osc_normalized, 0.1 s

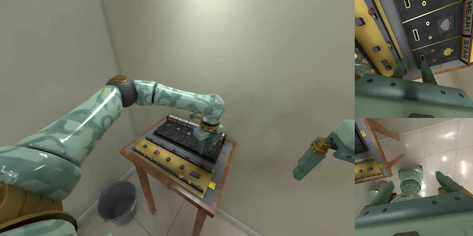R 418 -145 214, 0 0 -100, 0 -100 0, 110. L 535 136 39, 1 0 -100, 86 -52 1, 37. Base. Head 32 34. Camera 172 48 436, 70 45 -55, 54 -84 0

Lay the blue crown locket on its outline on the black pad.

[0.000, 0.000, 0.000, 0.000, 0.000, 0.000, -1.00, -0.130, 0.013, -0.002, 0.002, 0.002, -0.008, 0.32, 0.000, 0.000, 0.000, 0.000, 0.000]
